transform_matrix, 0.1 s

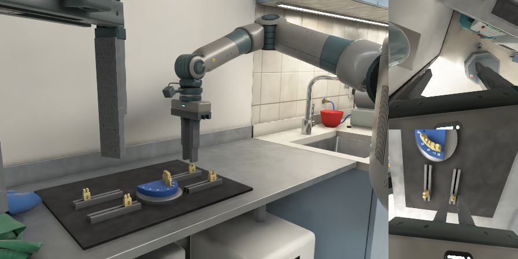R 575 -214 71, 0 0 -100, 87 -50 0, 23. L 430 436 253, 0 0 -100, 0 -100 0, 128. Base. Camera 233 643 336, 35 -92 -19, -93 -36 0
right matrix: 0.499 0.866 0.003 0.575 0.866 -0.499 0.004 -0.214 0.005 0.001 -1.000 0.071; gripper: 0.023
left matrix: 1.000 0.001 -0.001 0.430 0.001 -1.000 -0.002 0.436 -0.001 0.002 -1.000 0.253; gripper: 0.128
base: 0.000 0.000 0.000

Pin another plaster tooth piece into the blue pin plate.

right matrix: 0.498 0.867 0.004 0.575 0.867 -0.498 0.003 -0.215 0.005 0.002 -1.000 0.066
left matrix: 1.000 0.001 0.000 0.430 0.001 -1.000 -0.001 0.436 0.000 0.001 -1.000 0.253
